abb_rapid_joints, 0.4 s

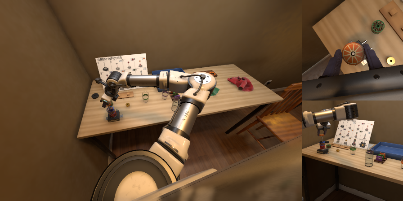R joints 57 100 -93 120 -85 51 3, 715 120 177, 26 45 -86, 86 -50 0, 48. Torso joints 672. Camera 244 -23 661, 63 -20 -75, -30 -95 0
MoveAbsJ [57.4,99.5,-93.0,120.5,-84.8,51.5,3.2], vmax, fine, tool0;
g_MoveTo 48.0;
Set_torso [671.9];

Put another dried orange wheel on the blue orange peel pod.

MoveAbsJ [56.5,96.5,-98.6,120.3,-90.8,48.1,4.4], vmax, fine, tool0;
g_MoveTo 44.8;
